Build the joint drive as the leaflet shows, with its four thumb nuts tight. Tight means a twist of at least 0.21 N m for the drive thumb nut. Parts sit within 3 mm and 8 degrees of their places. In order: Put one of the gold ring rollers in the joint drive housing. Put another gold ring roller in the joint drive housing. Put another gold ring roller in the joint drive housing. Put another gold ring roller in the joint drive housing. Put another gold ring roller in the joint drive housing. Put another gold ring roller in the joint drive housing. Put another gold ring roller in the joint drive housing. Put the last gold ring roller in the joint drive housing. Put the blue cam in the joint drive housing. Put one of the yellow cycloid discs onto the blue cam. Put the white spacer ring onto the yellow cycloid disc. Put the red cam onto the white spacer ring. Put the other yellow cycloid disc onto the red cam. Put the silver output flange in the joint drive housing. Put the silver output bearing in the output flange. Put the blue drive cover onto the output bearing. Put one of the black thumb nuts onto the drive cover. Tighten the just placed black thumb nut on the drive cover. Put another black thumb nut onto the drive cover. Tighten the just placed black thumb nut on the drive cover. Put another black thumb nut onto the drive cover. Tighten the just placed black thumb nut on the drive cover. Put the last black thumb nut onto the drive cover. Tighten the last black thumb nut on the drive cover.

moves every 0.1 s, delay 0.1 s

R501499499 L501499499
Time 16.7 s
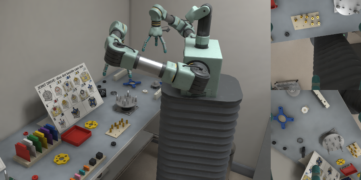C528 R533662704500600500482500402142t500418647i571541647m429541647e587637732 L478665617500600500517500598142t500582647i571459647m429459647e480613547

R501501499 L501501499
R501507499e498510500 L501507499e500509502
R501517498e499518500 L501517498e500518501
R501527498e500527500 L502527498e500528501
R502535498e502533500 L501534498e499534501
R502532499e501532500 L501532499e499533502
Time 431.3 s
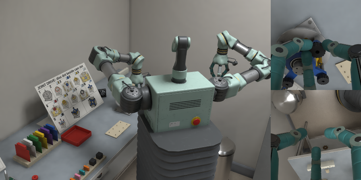C528 R625684644500600500403500474035t500475646i522512646m478513646e678655608 L503722656499600500584501445019t500520646i516498645m503483640e451641612

L499500494499509500500t500479489i483507490m493520499
L498500495499510500500i487495497m495524497
L498500495499514500500t500483492i486490498m506522491
L497500495499519500500
L497501495499522500500
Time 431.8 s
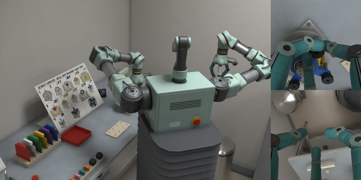C528 R625684643500600500403500474035t500475646i522512646m478513646e678655608 L503722656499600500574501433018t500518646i509511637m500482642e452641612

L497501495499523500500
L496501494499518500500
hold
L495502494
hold
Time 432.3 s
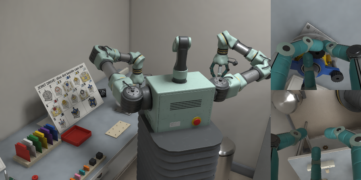C528 R625684643500600500403500474035t500475646i522512646m478513646e678655608 L504721656500600501556501417017t500518646i510510638m497481643e452640612

hold
L499499498500500500500
hold
hold
hold
L499499499500500500500
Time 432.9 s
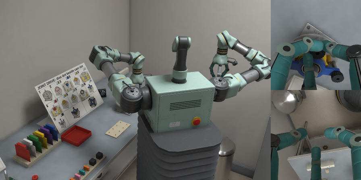C528 R625684643500600500403500474035t500475646i522512646m478513646e678655609 L504721656500600501556501417017t500517646i509510638m496481643e452640612

hold
L499499498
Lt500483491i486493496m512523489
L499499499500500500500
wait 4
L497500496499500501500t500484492i489495497m512520490
L494501494498496501500t500493496i497490502m503515496
L494502493498478501500t500504500i509483507m490507502
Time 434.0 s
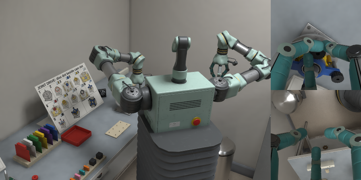C528 R625684643500600500403500474035t500475646i522512646m478513646e678655608 L504721656500600502557501418017t500518646i508510638m496482643e452640612

L494502493498456501500t500508500i515479508m483503503
L495502494499437500500t500509501i517477509m480504504
L496503494499427500500i515479507m479505504
L498500497501424500500t500502500i506487502m489504501
L499499498501428501500t500495500i495500500m502505500
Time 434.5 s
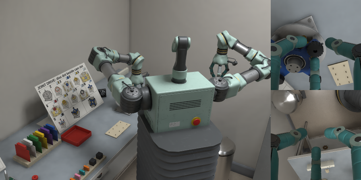C528 R625684643500600500403500474035t500475646i522512646m478513646e678655608 L502722654499600499596501471040t500527647i526486647m477485647e451642612

L500499499501446500500i494504499m505503500
L500499499500468500500t500495500
Lt500495500i498501499m506502500
L499499498t500499500m505502500
Lm505503500
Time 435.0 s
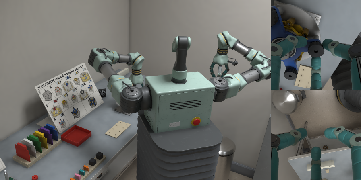C528 R625684643500600500403500474035t500475646i522512646m478513646e678655608 L502722655499600499596501529031t500521647i524488647m481489647e450644612

Lm505503499
Lt500498499i496500499m502501499
Lt500491496i487505495m510505494
L499499498500504500500t500484493i479510490m518510489
L499499498500511500500t500480491i473512486m523513485
L499498498500518500500i475508488
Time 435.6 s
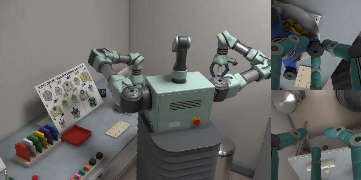C528 R625684643500600500403500474035t500475646i522512646m478513646e678655608 L503723655499600499596501527023t500519646i522494645m485491646e450644612

L498498498500523500500i478503490m522514485
L498498498500525500500m522514485
L498498498500526500500m522513486
L498498498500526500500i481506491
L498498497499526500500
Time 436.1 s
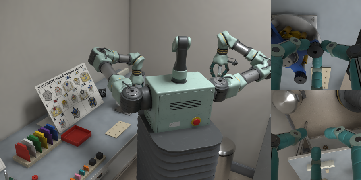C528 R625684643500600500403500474035t500475646i522512646m478513646e678655608 L503723655499600500600501496021t500518646i517490645m483494646e450643612

L498498497499526500500i484509491m524509486
L498498498500526500500i485511491m526508485
L498498498500521500500i484513491m525507486
L498498499500514500500t499484492i485515490m525505486
Lt499484492i485517490m525504487
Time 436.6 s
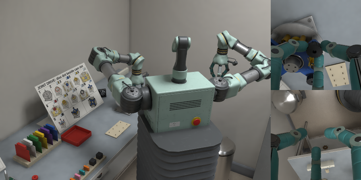C528 R625684643500600500403500474035t500475646i522512646m478513646e678655608 L503723654499600500593501464021t500517646i517486645m484498645e451642612

Lt499484492i485518490m525502487
hold
Lt499484492i486519490m526501487
Lt499488494i487511493m520504490
Lt500496498i496505498m507500497
Lt500501500i500499500m499500500
Lt500502500i502499500m498498500
Lt500503500i503499500m498498500
Lt500503500i504499500m497497500
Li503499500m498498500
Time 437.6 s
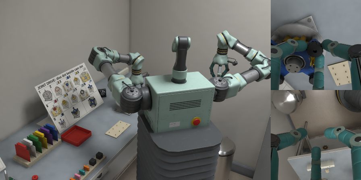C528 R625684643500600500403500474035t500475646i522512646m478513646e678655608 L502722654499600499592501461026t500521646i519485646m481497645e451642612

Li499500500
Lt500502500i499502500m497495500
Lt500502500i500503501m498494501
L500497498t500502500i502502501m498494501
L500494498501500500500m499496501
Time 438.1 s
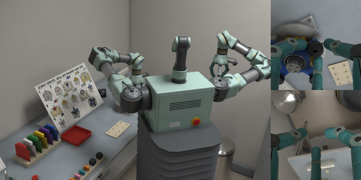C528 R625684643500600500403500474035t500475646i522512646m478513646e678655608 L502722655499600499592501461032t500524646i521486646m478491646e451642612

L500489498501500499500t500501500
L499487499m500498500
L499485498
L499480493
L499472485t500505500i504498500m496497500
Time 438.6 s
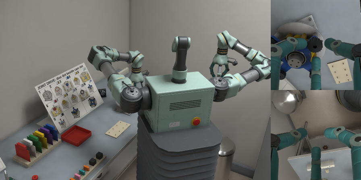C528 R625684643500600500403500474035t500475646i522512646m478513646e678655608 L502718654500600500592500461035t500525646i522487647m478487646e450639610

L498466471t500507500i507497500m494496500
L497463458t500504500i504498500m496498500
L496462449t500509500i508496500m492496500
L496463445t500504500i504498500m496498500
L496466446t500510500i509495500m491495500
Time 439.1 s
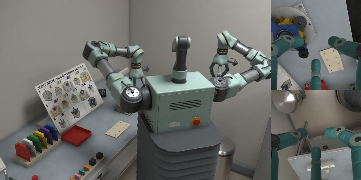C528 R625684643500600500403500474035t500475646i522512646m478513646e678655608 L501705641500600501592500461051t500534646i529483647m471483647e445631604

L497470451t500503500i504498500m497498500
L497477462t500507500i506496500m494496500
L498483474i504498500
L499490485
hold
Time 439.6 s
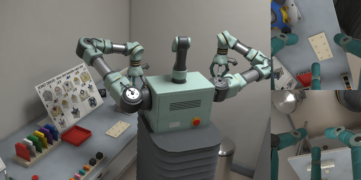C528 R625684643500600500403500474035t500475646i522512646m478513646e678655608 L500695625500600501592500461068t500542646i536479647m464479647e438624595

L499498497500500500500
L499499498
hold
hold
hold
hold
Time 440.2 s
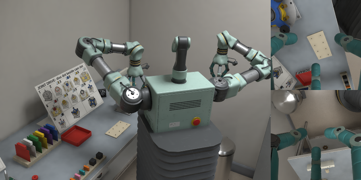C528 R625684643500600500403500474035t500475646i522512646m478513646e678655608 L500695624500600500592500461070t500543646i537479647m463478647e438623594

hold
hold
hold
hold
hold
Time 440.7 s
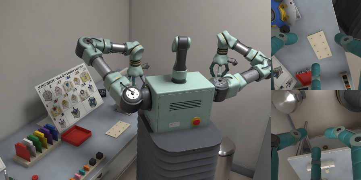C528 R625684643500600500403500474035t500475646i522512646m478513646e678655608 L500695624500600500592500461070t500543646i537479647m463478647e438623594

done
